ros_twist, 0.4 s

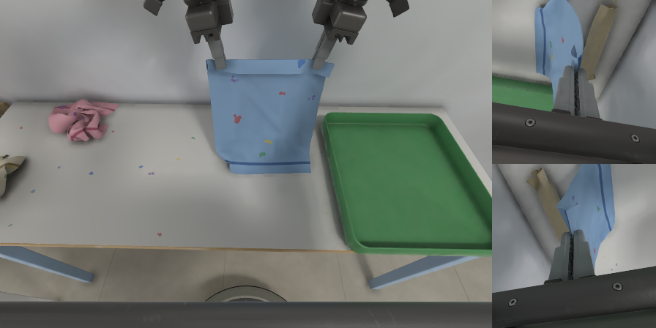R 587 -150 281, 4 17 -98, -100 2 -3, 2. L 589 54 280, 3 -17 -98, 100 -2 3, 2. Base. Head 0 55. Camera 123 0 567, 57 0 -82, 0 -100 0

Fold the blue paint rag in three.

right_twist: {linear: {x: -0.026, y: -0.001, z: 0.103}, angular: {x: 0.08, y: -0.05, z: 0.00}}
right_gripper: {position: 0.003}
left_twist: {linear: {x: -0.026, y: -0.001, z: 0.105}, angular: {x: -0.08, y: -0.05, z: 0.00}}
left_gripper: {position: 0.003}
cmd_vel: {linear: {x: 0.000, y: 0.000}, angular: {z: 0.000}}
head: {pan: 0.00, tilt: 0.00}
